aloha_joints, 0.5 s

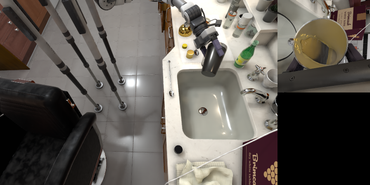R joints -25 75 82 108 118 37 -109, 731 -418 1001, 31 -86 -41, 16 -37 91, 76. Torso joints 632. Camera 390 -857 1565, -4 48 -88, 99 -10 -9
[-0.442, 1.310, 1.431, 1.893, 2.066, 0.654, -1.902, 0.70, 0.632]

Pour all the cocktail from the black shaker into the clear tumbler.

[-0.461, 1.266, 1.422, 1.897, 2.046, 0.608, -1.896, 0.61, 0.632]
